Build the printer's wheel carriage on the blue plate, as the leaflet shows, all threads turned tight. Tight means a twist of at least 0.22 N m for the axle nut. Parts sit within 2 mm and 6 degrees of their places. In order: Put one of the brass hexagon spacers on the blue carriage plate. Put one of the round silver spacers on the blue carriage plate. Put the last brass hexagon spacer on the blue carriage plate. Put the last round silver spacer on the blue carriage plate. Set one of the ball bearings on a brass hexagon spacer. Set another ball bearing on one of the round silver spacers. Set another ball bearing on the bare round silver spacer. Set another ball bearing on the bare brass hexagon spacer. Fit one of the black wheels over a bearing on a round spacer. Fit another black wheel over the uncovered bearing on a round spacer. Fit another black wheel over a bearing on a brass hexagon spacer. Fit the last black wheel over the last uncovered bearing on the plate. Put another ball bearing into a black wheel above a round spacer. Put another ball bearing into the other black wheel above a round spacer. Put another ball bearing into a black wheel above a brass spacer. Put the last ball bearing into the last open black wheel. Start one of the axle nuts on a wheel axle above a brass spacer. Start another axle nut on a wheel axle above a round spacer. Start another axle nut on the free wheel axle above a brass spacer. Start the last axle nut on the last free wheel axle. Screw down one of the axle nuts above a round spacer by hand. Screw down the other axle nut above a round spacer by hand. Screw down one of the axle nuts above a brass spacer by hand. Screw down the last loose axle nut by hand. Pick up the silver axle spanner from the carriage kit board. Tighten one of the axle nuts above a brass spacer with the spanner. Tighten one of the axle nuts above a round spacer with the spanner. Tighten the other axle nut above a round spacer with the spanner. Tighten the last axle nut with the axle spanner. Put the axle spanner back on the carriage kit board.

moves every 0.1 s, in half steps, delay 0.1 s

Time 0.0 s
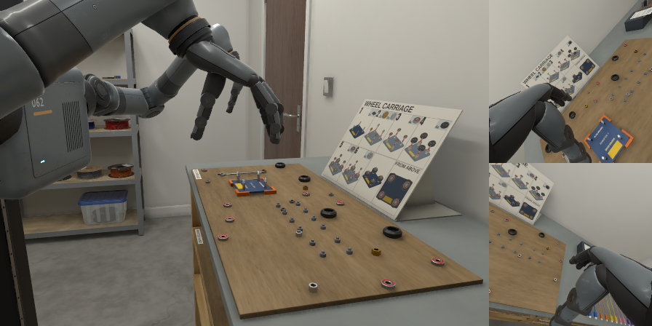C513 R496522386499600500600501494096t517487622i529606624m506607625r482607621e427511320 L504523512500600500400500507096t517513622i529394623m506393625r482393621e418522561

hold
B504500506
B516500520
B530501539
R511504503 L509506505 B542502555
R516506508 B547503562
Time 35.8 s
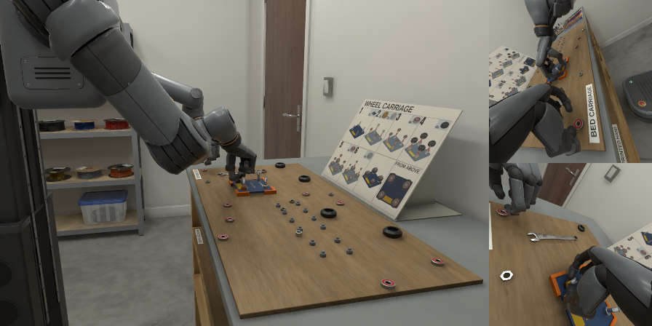C513 R496580519501600499563500578003t516532608i525557609m506545564r486543557e469530410 L466576564501600500438500578015t517475607i526433609m506456574r487459566e378487564

Rt500497500i500503500
R500496500t501494500i501507500m500500502r500499501
R500476500t501497500m500499506r500499504
R501454498t501500500i500504500m500500506r500497507
R504434488m500500506r500498507
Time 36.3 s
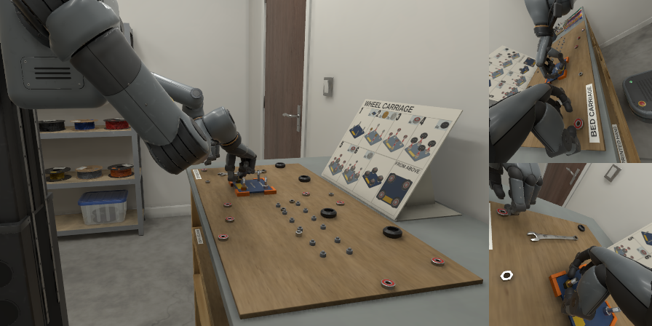C513 R496579519501600499563500578011t517526608i525563609m506544566r487542558e469530410 L466576564501600500438500578015t517475607i526433609m506456574r487459566e378487564

R508426472m500500506r500499505
R518442444498502499500r500500503
R528468417498504499500r500500502e515504429
R533488404500506500500e508508416
R531498403500508500500m500500501e498508418
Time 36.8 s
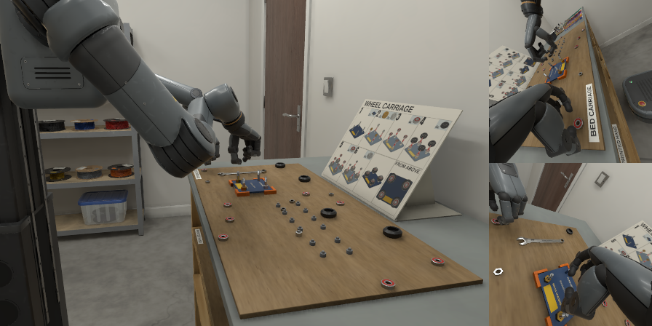C513 R499564508501600499564500577010t517528608i526565609m506544574r487540566e473529401 L466576564501600500438500578015t517475607i526433609m506456574r487459566e378487564

R531506403499512502500e490508420
R531510403499516502500e484506424
R532512406500518500500e480504426
R533512404498518499500
R533512404497520501500
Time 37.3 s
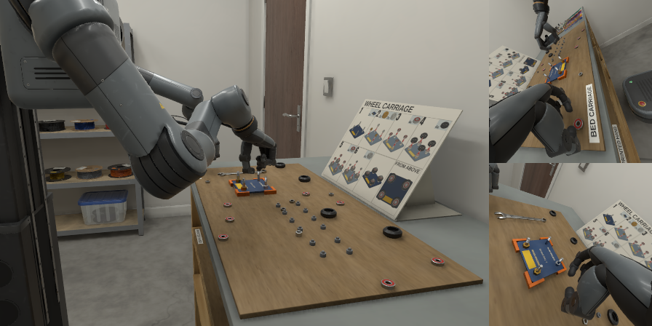C513 R508565483500600500573500569010t517528608i526565609m506544575r487540566e471531379 L466576564501600500438500578015t517475607i526433609m506456574r487459566e378487564

R533512404499520502500
R531512403500520500500
R530510405500522500500
R532512406498522499500e472484442
R532512406498520499500e475480444
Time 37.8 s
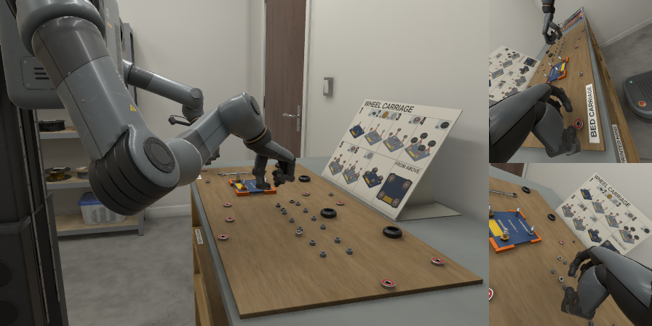C513 R517568457500600500584500554010t517528608i526565609m506544575r487540566e463530361 L466576564501600500438500578015t517475607i526433609m506456574r487459566e378487564

R533514404499516502500
R532518406499516502500
R529522416498514499500
R523526431498512499500
R514528456500508500500
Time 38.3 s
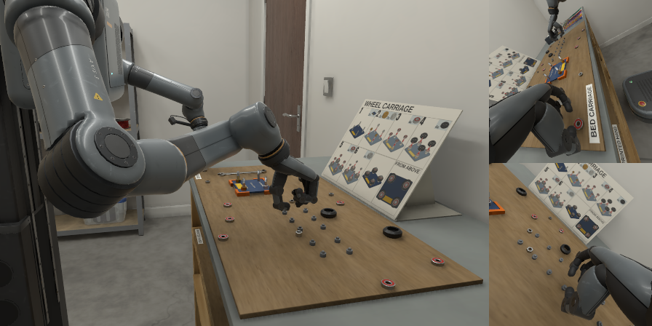C513 R527573431499600499592501539010t517528608i526565609m506544575r487540566e455525346 L466576564501600500438500578015t517475607i526433609m506456574r487459566e378487564

R507528479500504500500
R502516492
hold
R500500500
hold
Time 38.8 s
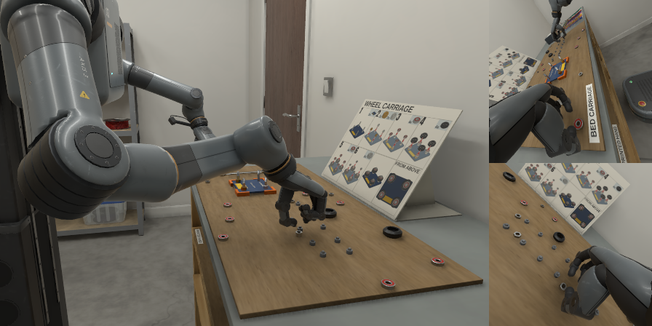C513 R528578426499600499593501536010t517528608i526565609m506544575r487540566e453525345 L466576564501600500438500578015t517475607i526433609m506456574r487459566e378487564

R500502500
R500512500
R500522500500502500500
R500524500
R500522500t500502500i500497500
R500516500t500504500i500495500
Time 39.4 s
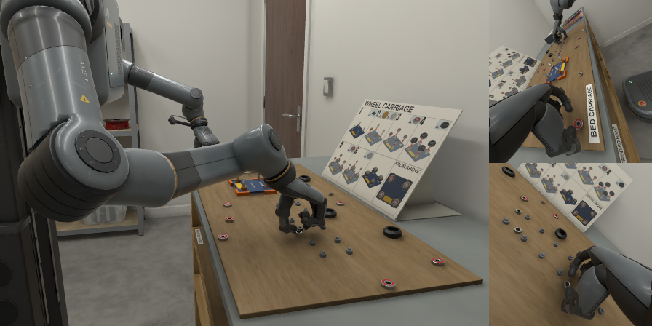C513 R529583426499600499594501535009t517528608i526564609m506544575r487540566e452526346 L466576564501600500438500578015t517475607i526433609m506456574r487459566e378487564

R500510500t500504500i500495500
Rt500503500i500495500
R500502500t500502500i500495500
Ri500495500
Rt500499499i500499499
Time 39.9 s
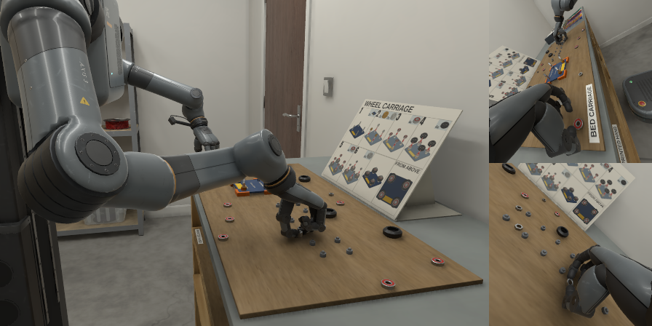C513 R529584427499600499594501535002t517532608i525558609m506544575r487540566e452527346 L466576564501600500438500578015t517475607i526433609m506456574r487459566e378487564

Rt501502498i500498498m500500498r500500498
Rt501505497i500496496m500500497r500500497
hold
Rt501506498i500494498m500500497r500500497
R500498500m500500497r500500497
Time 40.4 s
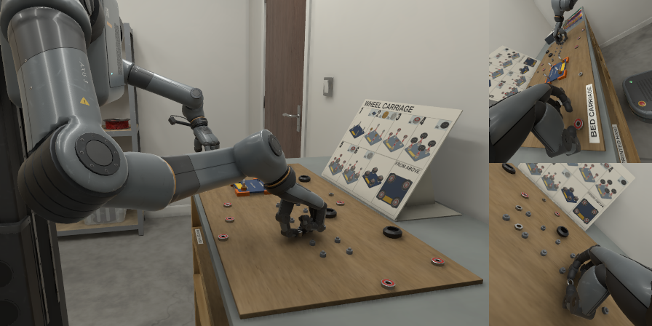C513 R529584426499600499594501535002t517532607i525557608m506544572r487540563e452527346 L466576564501600500438500578015t517475607i526433609m506456574r487459566e378487564

R500488500m500500497
R499476502500498500500m500500497r500500497e510488490
R499456506500490500500m500500497
R498440517500482500500
R495432540500476500500m500500497r500501498
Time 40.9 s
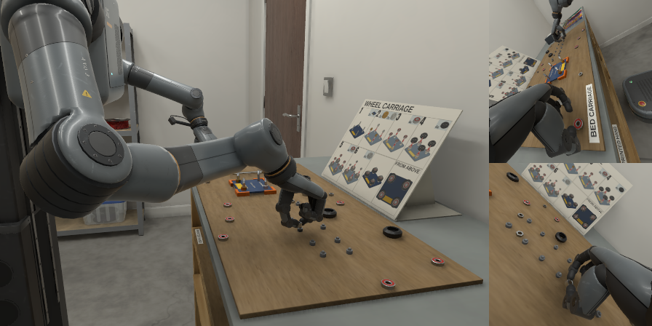C513 R528575428499600499591501542001t517532607i525556609m506544567r487540559e455523344 L466576564501600500438500578015t517475607i526433609m506456574r487459566e378487564

R491434563500472500500
R489448585500468500500
R487468597499468502500m500501498r500501498
R486482603499466502500
R485492605502464501500
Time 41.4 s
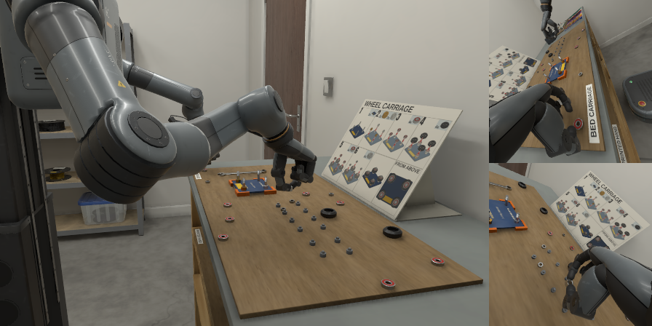C513 R525564447499600498577502563002t517532607i525556609m506545564r487542557e465522350 L466576564501600500438500578015t517475607i526433609m506456574r487459566e378487564

R487498606503464499500
R485500605502462501500
R486500603500462500500
R486498603502462501500
R486498603502462501500
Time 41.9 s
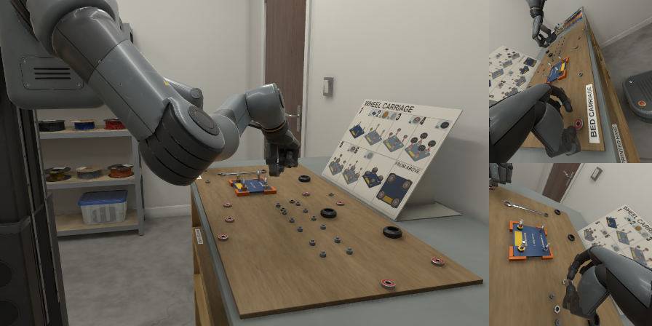C513 R520564478499600498547502588002t517532607i525556609m506545564r487542556e481522373 L466576564501600500438500578015t517475607i526433609m506456574r487459566e378487564

R486500603503462499500
R486500603503464499500
R485500605502464501500
R488500604500466500500
R486504603501468498500
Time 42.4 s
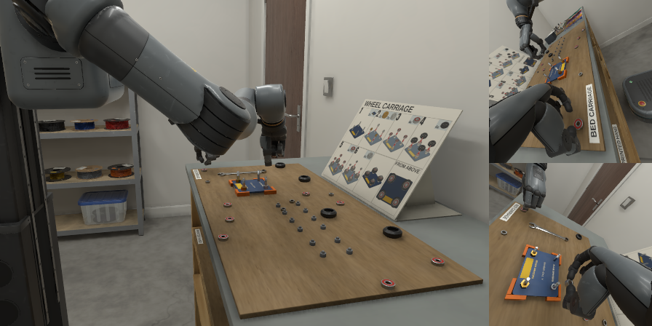C513 R517564503500600498518502598002t517532607i525556609m506545564r487542556e488517392 L466576564501600500438500578015t517475607i526433609m506456574r487459566e378487564

R487508593503470499500
R489512576502472501500
R494516549502474501500
R497520528503478499500
R500514509501488498500i500494496r500501500
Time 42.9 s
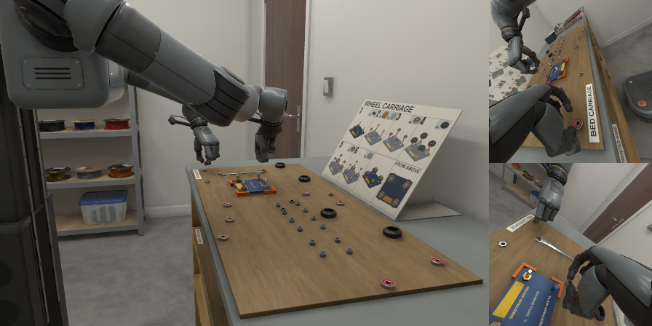C513 R514567523500600498491502600002t517532607i525556609m506545564r487542556e488509416 L466576564501600500438500578015t517475607i526433609m506456574r487459566e378487564

hold
hold
R500500500
hold
R500502500 L500502500
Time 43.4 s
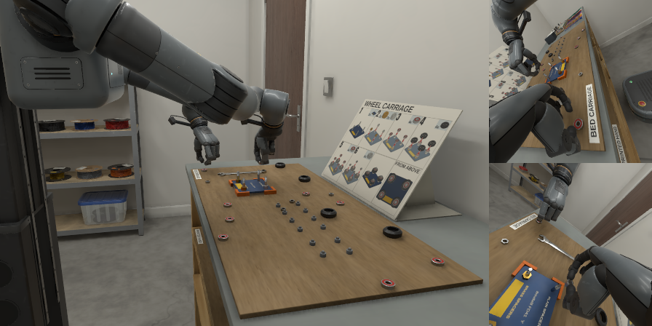C513 R514568524501600499488501599002t517532607i525556609m506545564r486543556e487508419 L466576564501600500438500578015t517475607i526433609m506456574r487459566e378487564

R493510496504500497500 L500510500
R487518495507500495500 L498518499
R489518494506500497500 L499522497500498500500
R496514498 L501522498t500498500i500502500
R500510500 L500516500t500496500i499504500
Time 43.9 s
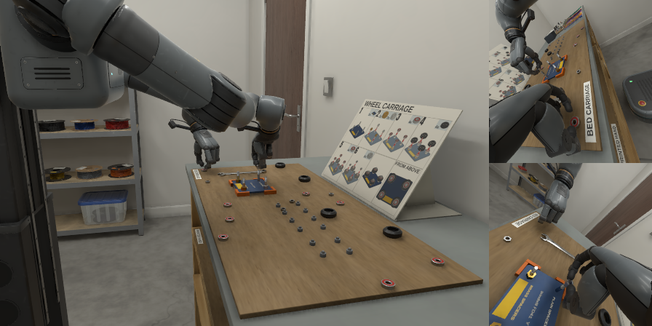C513 R512572523503600502488498599002t517532607i525556609m506545564r486543556e486512416 L466581564501600500437500578014t517475607i526433609m506456574r487459566e379490564

R499508502 L499512502t500496500
R500508500 Lt500496500i499504500
R498506499 Li499504500
R499504497 Li499504500
Lt500502500i500500501
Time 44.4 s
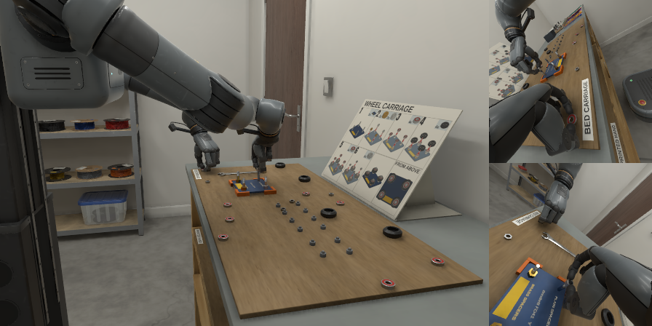C513 R512574523503600502488498599002t517532607i525556609m506545564r486543556e486512416 L466582564501600500437500578007t517471608i525439609m506456574r487459566e379491563

Lt501500499i500501499
Lt501498498i500502498m500500497r500500497
R500502500 Lt501496499i500504498
R500516500 Lm500500497r500500497
R500530500 L500498500t500496499m500500497r500500497
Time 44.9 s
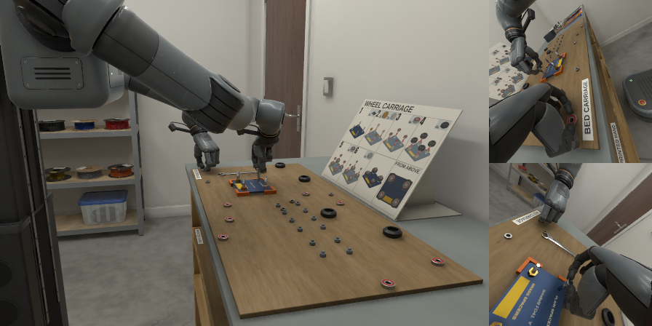C513 R512574524503600502488498599002t517532607i525556609m506545564r486543556e486512416 L466582564501600500437500578007t517471607i525439608m506456572r487459564e379491563

R500532500 L500490500t500495499i499505498m500500497r500500497
R500524500t501504499i500495497 L501476498t501494498i500506498m500500497
R500516500501500498500t500501500i500498499 L504458493m500500497r500500497
R500510500t500499500i500501500 L507444486e498458508
Rt500499500i500502500 L516442474t501493498i499507497m500500497r500499497
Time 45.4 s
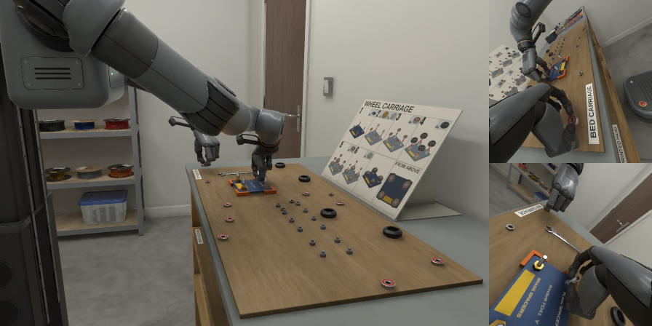C513 R512581524503600503488498599003t517532607i525556609m506545564r486543556e484514418 L467576563501600500437500578007t517471608i525439609m506456567r487459560e378488564

R501502498t500498500i500502500 L526448464
Rt500498500i500503500 L535460455500502500500
R500496500t500495500i500506500m500500502r500499502 L539470448t501493497m500499498r500499499
R500476500t501497500m500499505r500499505e511490492 L541480445
R502454496t501500500m500498507r500499505e520486483 L539488444
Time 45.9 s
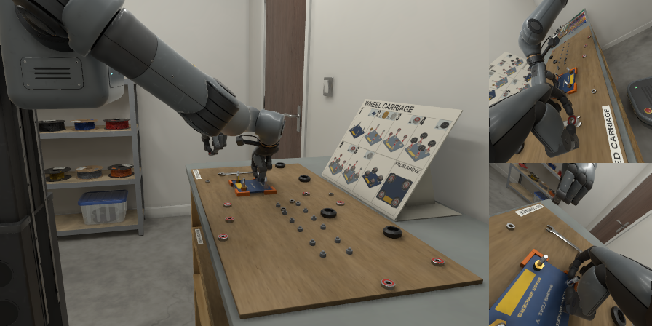C513 R512579524503600503488498599010t517527607i525562609m506545566r487542558e484513417 L476564551500600501438500579007t517471608i525440609m506455564r486458557e383479567

R505438482t500498500i500505500m500499508r500499505 L540492442
R508434464t500498500r500499505 L543496441
R519450435m500501504r500499505 L543498441
R527474410 L543500441498502499500
R531492399499500502500i500501500 L543500441
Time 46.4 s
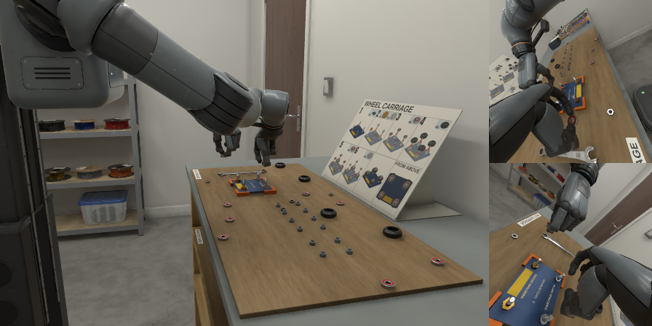C513 R515567514504600503488498599014t517525607i526567609m506544574r487541566e490511407 L486563537500600500438500579008t516471608i525440609m506455563r486458557e391482569

R531500394 L543502441
R530504396 L540504442
R530508396 L538508445
R531508399e496488423 L528512460
R531508399498500504500 L518516475
